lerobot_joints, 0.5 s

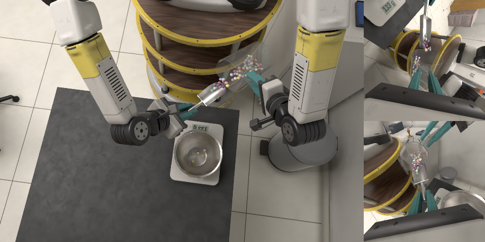R joints 17 55 29 91 5 68 51, 527 7 886, -50 53 -68, 72 70 2, 15. L joints -3 41 -20 99 13 90 101, 427 181 950, -70 -34 -63, -52 -36 78, 22. Camera 807 10 1745, -27 -3 -96, -13 99 1
{"right_j1.pos": 17.1, "right_j2.pos": 54.6, "right_j3.pos": 28.8, "right_j4.pos": 91.1, "right_j5.pos": 5.4, "right_j6.pos": 67.6, "right_j7.pos": 51.3, "right_grip.pos": 13, "left_j1.pos": -2.7, "left_j2.pos": 41.5, "left_j3.pos": -20.0, "left_j4.pos": 99.4, "left_j5.pos": 12.9, "left_j6.pos": 89.9, "left_j7.pos": 101.1, "left_grip.pos": 20}

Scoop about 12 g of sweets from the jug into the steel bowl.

{"right_j1.pos": 14.2, "right_j2.pos": 61.2, "right_j3.pos": 27.2, "right_j4.pos": 72.7, "right_j5.pos": 2.7, "right_j6.pos": 76.2, "right_j7.pos": 50.9, "right_grip.pos": 1, "left_j1.pos": -0.5, "left_j2.pos": 39.4, "left_j3.pos": -19.5, "left_j4.pos": 101.8, "left_j5.pos": 13.6, "left_j6.pos": 87.7, "left_j7.pos": 96.6, "left_grip.pos": 0}
